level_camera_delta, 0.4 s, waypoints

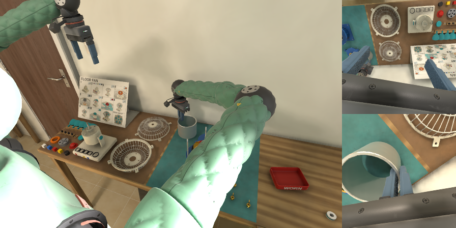R 5 693 894, 0 100 0, -61 -1 79, 6. L -358 237 740, 0 100 0, -78 0 63, 110. Base. Camera 1571, -5 59 81, 100 8 0

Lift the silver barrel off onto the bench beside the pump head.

R501516500499500499494 L500500499 B500500500
